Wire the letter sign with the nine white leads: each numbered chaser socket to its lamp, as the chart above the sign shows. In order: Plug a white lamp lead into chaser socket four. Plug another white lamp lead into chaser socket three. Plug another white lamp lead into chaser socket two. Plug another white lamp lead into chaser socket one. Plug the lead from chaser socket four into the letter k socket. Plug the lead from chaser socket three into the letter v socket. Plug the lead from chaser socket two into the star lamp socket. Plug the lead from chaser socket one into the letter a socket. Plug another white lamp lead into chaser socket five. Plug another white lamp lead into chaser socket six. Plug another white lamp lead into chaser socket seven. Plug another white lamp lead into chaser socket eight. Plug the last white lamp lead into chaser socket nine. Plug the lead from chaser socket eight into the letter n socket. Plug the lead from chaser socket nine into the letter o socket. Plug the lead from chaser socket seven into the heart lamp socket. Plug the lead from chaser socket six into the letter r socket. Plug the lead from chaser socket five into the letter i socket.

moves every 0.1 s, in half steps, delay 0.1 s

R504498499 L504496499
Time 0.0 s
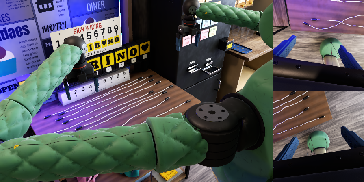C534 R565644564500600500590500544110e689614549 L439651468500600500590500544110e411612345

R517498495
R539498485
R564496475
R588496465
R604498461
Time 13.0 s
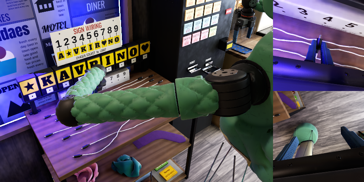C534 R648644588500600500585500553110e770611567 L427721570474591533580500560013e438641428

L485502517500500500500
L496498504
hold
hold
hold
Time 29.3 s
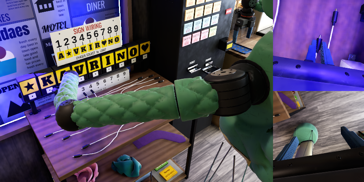C534 R647644588500600500585500553110e770611567 L386723529465591477445500584013e438643423

L532472508500548500500e495482480
L532484516499554499500
L532488516500556497500
L531488518501554499500
L531488518503552500500
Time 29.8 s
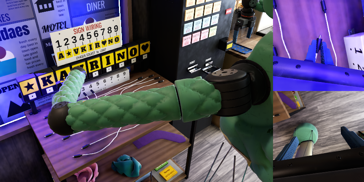C534 R647644588500600500585500553110e770610567 L394715531458591494488501599013e436637412

L532492519500552500500e499494490
L529496522500554500500e499494496
L529500530500554500500e500498503
L528506535501554499500
L525514540501554499500
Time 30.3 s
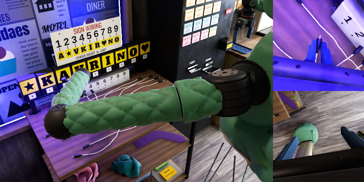C534 R647644587500600500585500553110e770610567 L402714537460591515537500593013e435635406

L520518541500552500500
L517520544500550500500
L512520544501544499500
L499518542501532499500e502512545
L488514542501518501500e503510552
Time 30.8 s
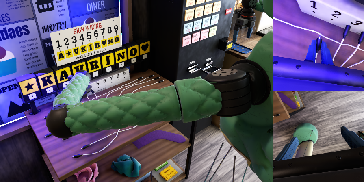C534 R647644587500600500585500553110e770610567 L407720549473591531575500566013e436637410

L481510538501508501500
L480508531
L488502517
hold
hold
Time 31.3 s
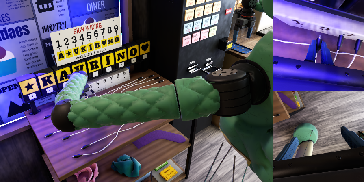C534 R647644588500600500585500553110e770610567 L403724559475591534581500559013e437639419

hold
hold
L498500504
L497500508
L497498508
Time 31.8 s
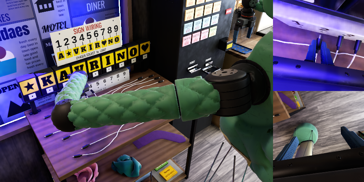C534 R648644587500600500585500553110e770610567 L403723559475591534581500559013e437639419

L496496507
L494496506
L494496506
L491496508
L491498511
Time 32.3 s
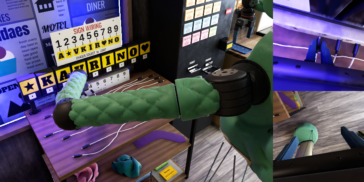C534 R648644587500600500585500553110e770610567 L402723561475591534581500559013e437640422

L491498511
L490498513
L490498510
hold
hold
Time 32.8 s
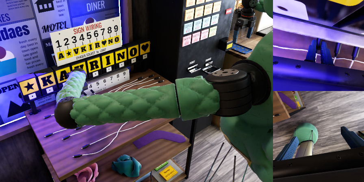C534 R648644587500600500585500553110e770610567 L401723563476591533581500559013e437640424

L499498501503500503500
L502498496
L503498494
hold
hold
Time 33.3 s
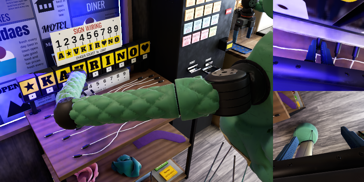C534 R647644588500600500585500553110e770610567 L401724563475591534581500559013e437640423

L503496497500500500517
hold
hold
hold
L504486493
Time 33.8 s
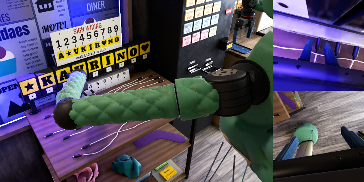C534 R647644587500600500585500553110e770610567 L401723562475591534581500559030e437640423

L510466485
L513452465500494500500e493480479
L515448441500480500500e492474457
L506460428500466500500e495484455
L487478429501456499500e498492469
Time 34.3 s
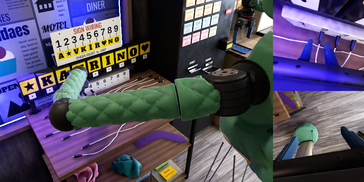C534 R647644587500600500585500553110e770610566 L404715555472590532577500564030e436635415

L473490437500450497503
L466494438499446499500
L466496444499446501503
L463496447499446501500
L458498457500446500500
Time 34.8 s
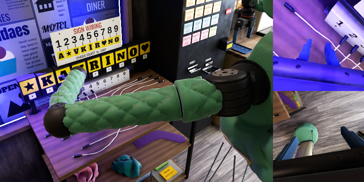C534 R647644587500600500585500553110e770610567 L397712538461591517540500592034e435634406

L453500462500446500500e501508527
L448502469500446500500e501506538
L443504475500448500500e502510545
L441506482499448501500e505514554
L439508486499448501500e506518567
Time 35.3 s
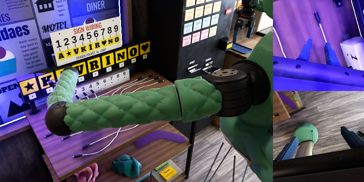C534 R647644587500600500585500553110e770611567 L383713529458591496491500600034e435635411

L449506493500458500500
L462504495500470500500
L479502495499482501500
L493498498
hold
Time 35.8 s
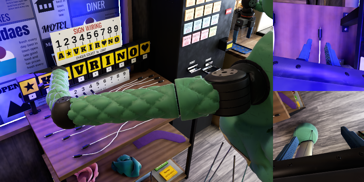C534 R647644587500600500585500553110e770610567 L371716527462591481457501590034e437638421

L500496497501500501500
L501496499
hold
L496506498
L486522494
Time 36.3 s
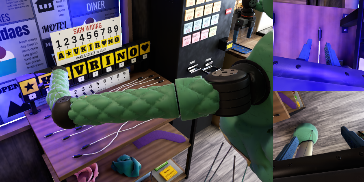C534 R647644587500600500585500553110e770610567 L371715527462591482456500590034e437638422

L478538491
L472548488500498500500
L476548490
L485540493e508518531
L492526494
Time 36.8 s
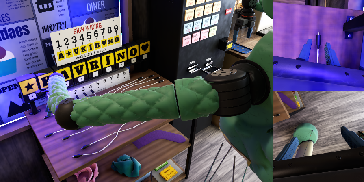C534 R647644587500600500585500553110e770610567 L365726525462591481455500590034e438643425

L497512497
L500506497500500500466
hold
hold
hold
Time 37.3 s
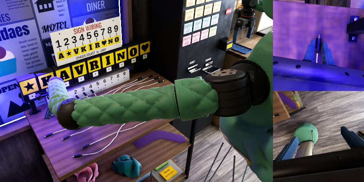C534 R647644587500600500585500553110e770611567 L363731525462591481455500590013e438644426

hold
hold
L506476492
L514452486500502500500
L529432484500516500500
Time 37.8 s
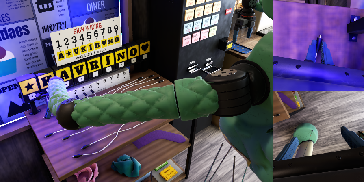C534 R647644587500600500585500553110e770611567 L364730524462591481456500590013e438643425

L546432484500530500500
L551450493501542499500
L551470504501552499500e495480457
L552484511500554500500
L552486514500554500500
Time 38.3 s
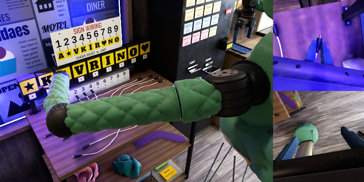C534 R648644587500600500585500553110e770611566 L375716522458591494485500599013e436636408

L552488517499556499500
L551490518501556499500
L549496525501556499500
L543502531500554500500e500500503
L540512542500554500500e500504517
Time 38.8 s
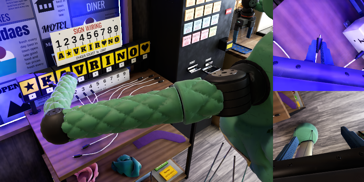C534 R647644587500600500585500553110e770611567 L388714527460591515536500593013e436633399

L534518550501554499500e499510528
L529524553501550499500
L521522554500544500500
L506518550500532500500
L492514549500520500500
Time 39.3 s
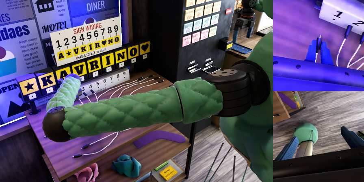C534 R647644587500600500585500553110e770611567 L396720541472591531575500566013e436635404

L481510541
L481508532501502501500
L488504517
hold
hold
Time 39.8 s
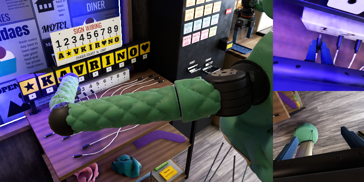C534 R647644587500600500585500553110e770611567 L393723551475591534581500559013e436639414

hold
hold
hold
L501498501
L501498504
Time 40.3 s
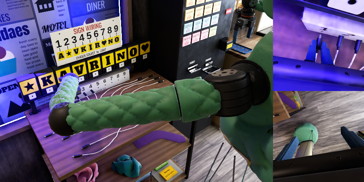C534 R647644587500600500585500553110e770611567 L393723551475591534581500559013e436639414

L500498506
L497498506
L496496507
L494496508
L494496508e502500526
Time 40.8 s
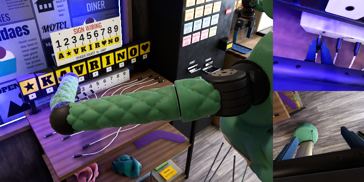C534 R647644587500600500585500553110e770611567 L392724553475591534581500559013e436639415

L494496508
L491496511
L490496513
L490496513
hold
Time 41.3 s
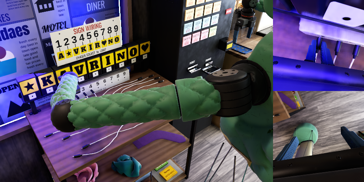C534 R648644587500600500585500553110e770611567 L391724554475591533581500559013e437639418

hold
hold
L500496500
L502496496
hold
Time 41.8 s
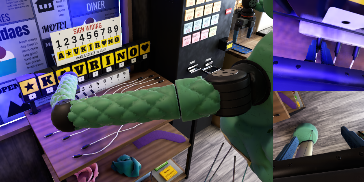C534 R647644587500600500585500553110e770611567 L391724555475591534581500559013e437639419

L503496497
hold
hold
L503496497500502500517
hold
hold
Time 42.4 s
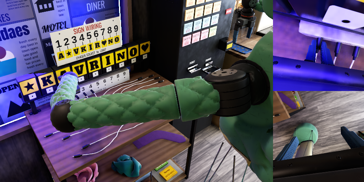C534 R647644587500600500585500553110e770611567 L390724555475591534581500559013e436639418

hold
hold
hold
L503494497
L509476489
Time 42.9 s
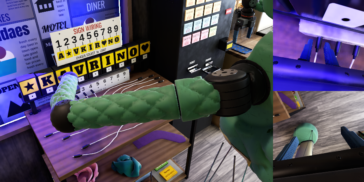C534 R647644587500600500585500553110e770611567 L391724554475591534581500559030e436639418

L519454482
L551446481500510500500
L589456495500522500500e496484484
L610472522500534500500e498492507
L622486549499542499500e502508537
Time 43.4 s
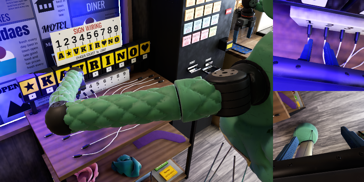C534 R648644587500600500585500553110e770611566 L405713552478590537587501549030e435634410

L626494562499546499500e505516551
L625496563501546499500e504512557
L626494562501548499500e506512561
L626492559500548500500e508516567
L626492559500546500500e511516575
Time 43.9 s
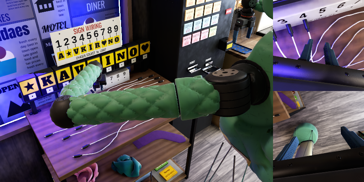C534 R647644588500600500585500553110e770611567 L438712569496591542600500508030e436636420

L622494558499544499500e514516578
L627496561500546497500e518518585
L622500558501546499500e521518585
L622500558500546500500e525518590
L625500558500546500500e530520595
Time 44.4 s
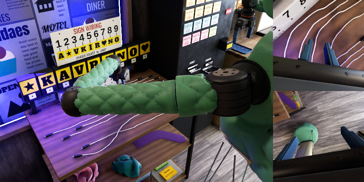C534 R648644588500600500585500553110e770610567 L472712585514591540594500466030e440639439

L625500558501546499500e536522598
L622502558501544499500e542522601
L622504558500544500500e549524606
L622506558500546500500e554524606
L616506555500544500500e560522606
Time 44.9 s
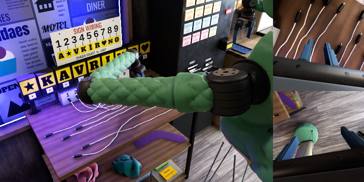C534 R648644588500600500585500553110e770610567 L506714601529591530571500430030e449643463

L606504550500540500500e563520600
L584502539501530499500e553516579
L555502522501520499500
L525498509
hold
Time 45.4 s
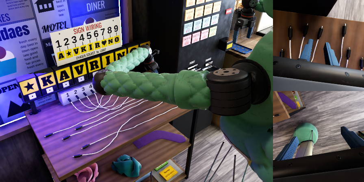C534 R648644588500600500585500553110e770611567 L529716612537591520548500412030e461647483

L497496497501500501500
hold
L500498497500500500500
L501500499
L510514502500504500500
